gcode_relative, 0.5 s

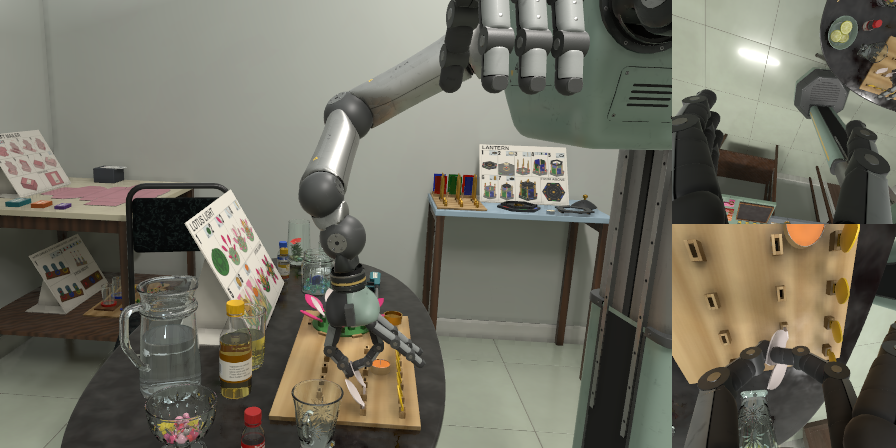R 359 -85 69, -16 3 -99, -96 21 16, 0, tips 0 -20 145, 23 101 130, 0 -6 134, -23 103 129. L 376 415 550, 0 0 -100, 0 -100 0, 126, tips 0 76 145, 23 -74 147, 0 -74 147, -23 -74 147. Base. Camera 537 823 530, -14 -97 -22, -99 13 3

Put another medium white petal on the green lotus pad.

T1 G91 G1 X2.8 Y-56.2 Z44.9 A0.8 B-1.3 C11.8 S0.0
T2 G91 G1 X0.2 Y0.3 Z-0.1
